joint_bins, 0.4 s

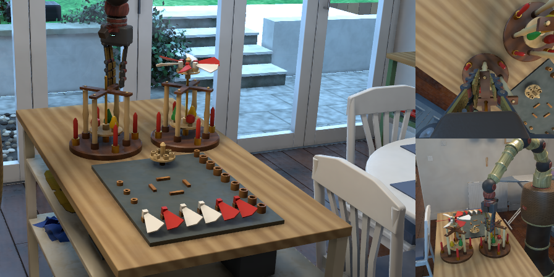R joints -24 43 25 63 0 49 -11, 692 293 1003, 0 0 -100, 56 -83 0, 23. Torso joints 381. Base. Camera -308 -1543 1561, 56 75 -33, 81 -58 5

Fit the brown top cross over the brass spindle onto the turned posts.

128 131 122 133 128 126 128 30 128 128 128 128
